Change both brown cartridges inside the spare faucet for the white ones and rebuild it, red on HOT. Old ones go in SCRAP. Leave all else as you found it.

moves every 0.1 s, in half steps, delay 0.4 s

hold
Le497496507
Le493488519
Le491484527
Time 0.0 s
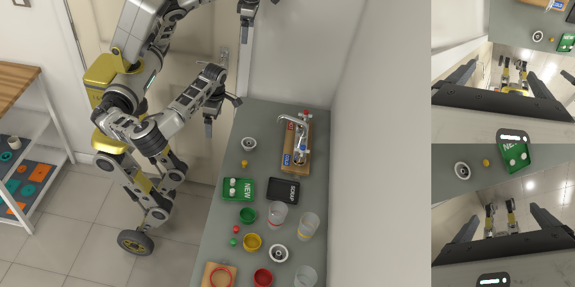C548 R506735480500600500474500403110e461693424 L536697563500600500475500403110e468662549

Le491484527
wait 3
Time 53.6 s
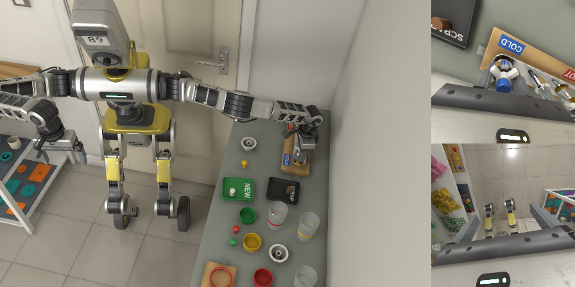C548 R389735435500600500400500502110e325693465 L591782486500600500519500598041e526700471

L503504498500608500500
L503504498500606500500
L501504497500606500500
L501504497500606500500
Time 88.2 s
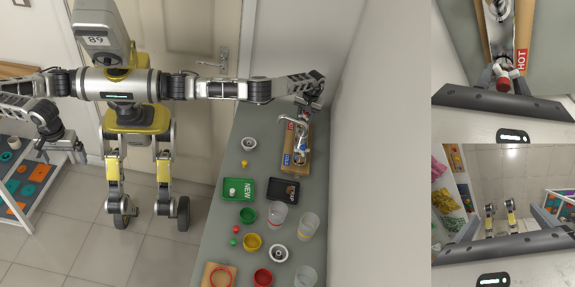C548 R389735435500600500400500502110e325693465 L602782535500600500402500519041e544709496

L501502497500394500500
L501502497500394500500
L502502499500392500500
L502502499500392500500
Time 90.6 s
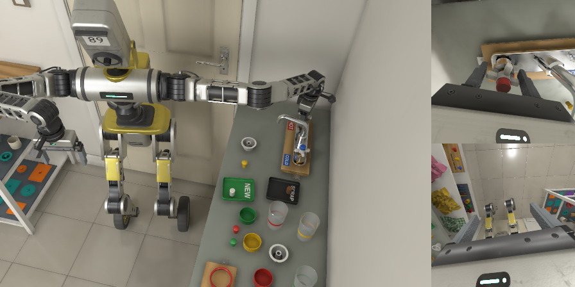C548 R389735435500600500400500502110e325693465 L602782535500600500428500431066e544712495

L500500500500608500500
L500500500500608500500
L500500500500606500500
L500500500500606500500
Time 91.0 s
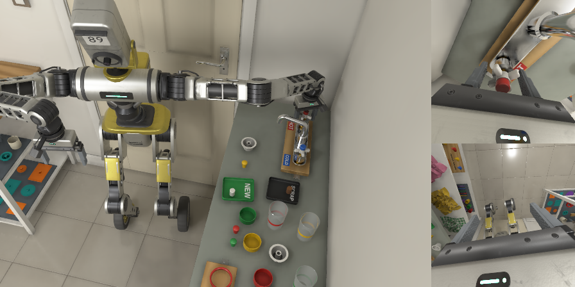C548 R389735435500600500400500502110e325693465 L602782535500600500400500496066e543709496

L500500500500608500500
L500500500502608499500
L500500500502608499500
L500500500501608502500
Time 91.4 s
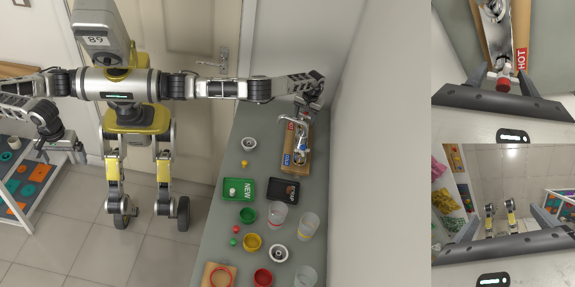C548 R389735435500600500400500502110e325693465 L602782535500600500436500577066e543707497

L500500500501608502500
L500500500500608500500
L500498500500608500500
L500500500500608500500
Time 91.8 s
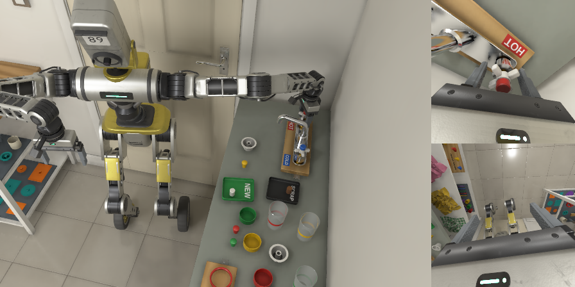C548 R389735435500600500400500502110e325693465 L602782535500600500502500600066e543704499

L500500500500608500500
L500500500500606500500
L500500500500600500500
L500500500501562502500
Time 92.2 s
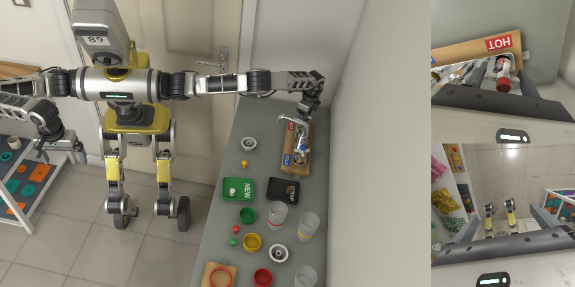C548 R389735435500600500400500502110e325693465 L602782535500600500581499558066e543702501

L500500500501522502500
hold
hold
L500500500500498500460
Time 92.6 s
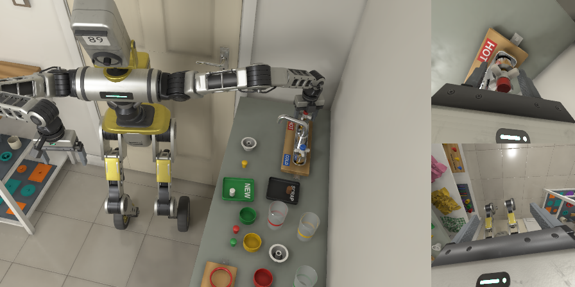C548 R389735435500600500400500502110e325693465 L602782535500600501600500504066e543699503

L500500500500498500460
L500500500500500500460
L500500500500500500460
L500500500500492500500
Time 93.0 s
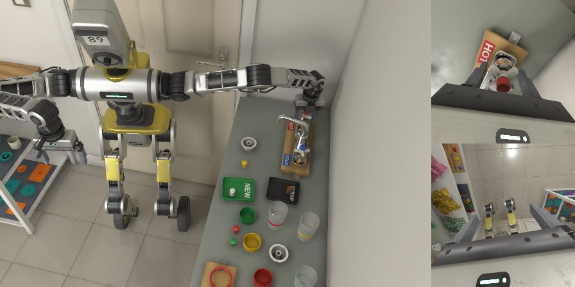C548 R389735435500600500400500502110e325693465 L602782535500600501600500504066e543699503

L500500500500454500500
L500500500499414498500
L500500500499396498500
L500500500499392498500
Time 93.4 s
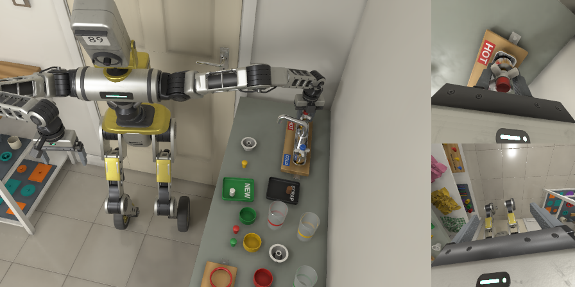C548 R389735435500600500400500502110e325693465 L602782535500600501600500506041e543700503

L500500500500392500500
L500500500500392500500
L500500500500392500500
L500500500500392500500
